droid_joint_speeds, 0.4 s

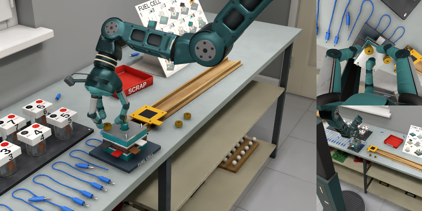R joints -12 28 68 38 -91 99, 519 155 118, 0 -3 -100, 9 -100 3, 40, tips 0 -28 152, 24 14 152, -25 14 152. Torso joints 810. Base. Camera -241 933 744, 53 -70 -48, -80 -60 0

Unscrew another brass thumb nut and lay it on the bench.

[-0.18, -0.34, 0.56, -0.83, 0.91, 2.06, 0.73, 0.000, 0.000, 0.000, 0.000, 0.000, 0.000, 0.000, 0.000, 0.000, 0.000, 0.000, 0.000, 0.000]
